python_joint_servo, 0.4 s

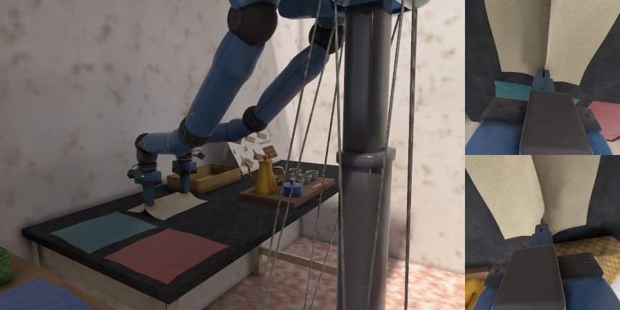R joints -11 37 46 0 -81 -80, 639 -102 839, 4 1 -100, 100 3 4, 2. L joints -13 37 48 0 -82 -76, 634 93 841, 4 0 -100, -100 -2 -4, 2. Torso joints 737. Base. Camera -399 949 1255, 59 -79 -18, -80 -59 -3
right.servo_j([-0.199, 0.654, 0.803, 0.001, -1.416, -1.399])
right.gripper.move(0.002)
left.servo_j([-0.222, 0.640, 0.832, -0.007, -1.432, -1.325])
left.gripper.move(0.002)
torso.move(0.737)
base.move(0.000, 0.000, 0.000)

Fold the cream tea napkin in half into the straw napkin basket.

right.servo_j([-0.202, 0.589, 1.036, -0.006, -1.543, -1.396])
right.gripper.move(0.000)
left.servo_j([-0.225, 0.577, 1.061, -0.017, -1.554, -1.323])
left.gripper.move(0.000)
